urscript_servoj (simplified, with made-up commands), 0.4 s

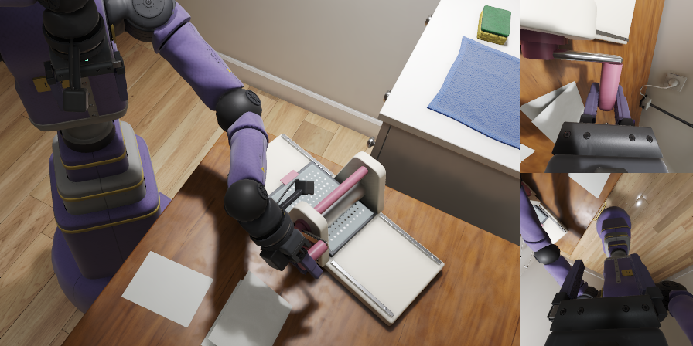R joints 155 -4 -114 58 -28 102 -124, 324 51 384, 0 0 -100, 0 -100 0, 68. L joints 64 34 -39 72 13 -89 137, 530 327 115, 43 52 -74, 68 36 65, 21. Torso joints 272. Camera 862 86 932, -54 22 -82, 29 95 6
right: servoj([2.7136, -0.0779, -1.9955, 1.0113, -0.4924, 1.7793, -2.1638])
right: rq_move(0)
left: servoj([1.1119, 0.5951, -0.6721, 1.2487, 0.2286, -1.5460, 2.3893])
left: rq_move(176)
set_torso([0.272])

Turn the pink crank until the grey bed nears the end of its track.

right: servoj([2.7159, -0.0751, -1.9946, 1.0173, -0.4920, 1.7770, -2.1622])
left: servoj([1.0539, 0.7144, -0.6480, 1.7127, 0.3126, -1.8889, 2.4942])
left: rq_move(184)
